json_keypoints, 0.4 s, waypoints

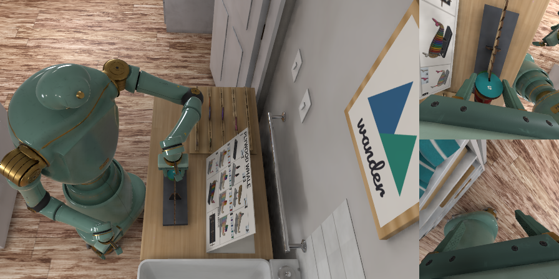R 320 -221 610, 0 0 -100, 0 -100 0, 110. L 454 91 941, 0 0 -100, -83 -56 0, 55. Base. Camera 842 -410 2200, -24 48 -85, 85 52 5
{"right": {"points": [320.0, -220.6, 729.5, 320.1, -156.0, 609.4, 320.1, -286.0, 609.7]}, "left": {"points": [453.8, 90.3, 1060.8, 422.6, 69.9, 940.8, 484.5, 111.5, 940.8]}, "base": [0.0, 0.0, 0.000]}

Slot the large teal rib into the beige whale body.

{"right": {"points": [319.9, -220.8, 730.0, 319.9, -155.8, 610.0, 319.9, -285.8, 610.0]}, "left": {"points": [453.5, 90.6, 1017.4, 426.1, 72.1, 897.3, 481.2, 109.8, 897.5]}, "base": [0.2, 0.4, -0.001]}
